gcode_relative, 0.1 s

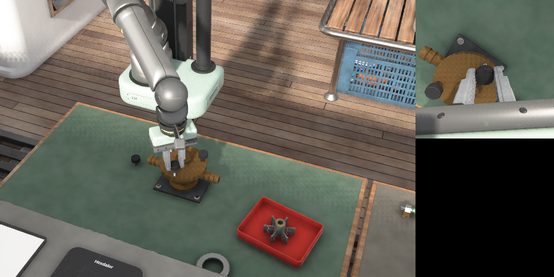R 524 308 128, 0 0 -100, 65 -76 0, 25. Camera 1408 740 1081, -70 -27 -66, -37 93 1

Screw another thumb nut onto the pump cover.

G91 G1 X-0.2 Y-0.3 Z-3.1 A0.0 B0.0 C0.0 S0.0
